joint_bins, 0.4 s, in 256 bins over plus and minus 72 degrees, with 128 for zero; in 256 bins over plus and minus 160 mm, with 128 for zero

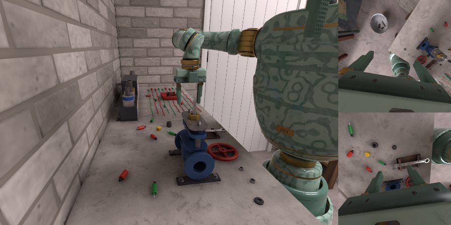R joints 110 62 -100 131 -121 103 -33, 389 -246 140, 1 0 -100, -94 34 0, 66. L joints 133 39 -99 86 162 -131 95, 513 231 356, 0 0 -100, 0 -100 0, 110. Torso joints 269. Base. Camera 771 288 334, -45 -82 -35, -88 48 0

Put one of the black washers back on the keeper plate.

110 140 118 130 112 110 129 154 128 128 128 128 128 128 128 255 128 128 128 128
